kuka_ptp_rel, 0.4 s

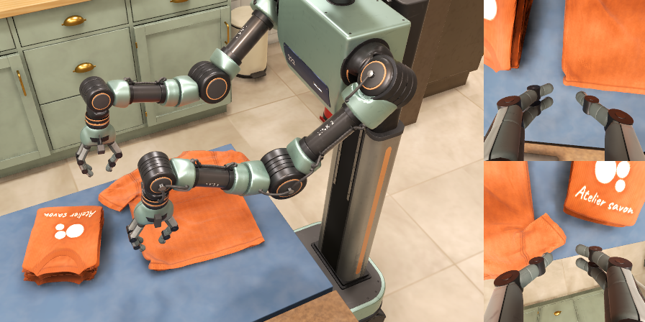R joints 46 -9 62 -5 -99 9, 665 -149 119, 15 4 -99, 99 -8 15, 34, tips 0 -26 145, 12 25 147, -12 25 147. L joints 36 -10 79 -4 -108 -1, 612 150 119, 13 -8 -99, -99 7 -14, 34, tips 0 26 146, 12 -25 147, -12 -25 147. Torso joints 731. Base. Camera 768 993 1162, -31 -66 -68, -91 42 1

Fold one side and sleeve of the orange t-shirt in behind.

R: PTP_REL {A1 0.12, A2 0.12, A3 0.06, A4 0.11, A5 -0.17, A6 -0.06}
L: PTP_REL {A1 0.16, A2 -0.04, A3 0.11, A4 -0.03, A5 -0.27, A6 0.02}
SET_torso({t1 -35.7})
